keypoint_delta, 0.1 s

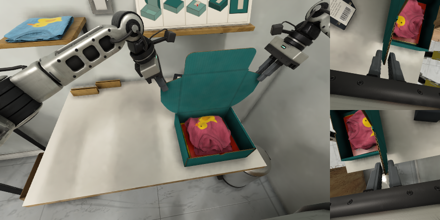R 349 319 431, -40 91 -6, -15 0 99, 14. L -3 319 377, 41 91 6, 15 0 -99, 15. Base. Head -8 50. Camera 1347, 0 77 64, 100 0 0

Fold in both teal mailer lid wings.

R500503500499500500499500500 L501502500499499501499499501
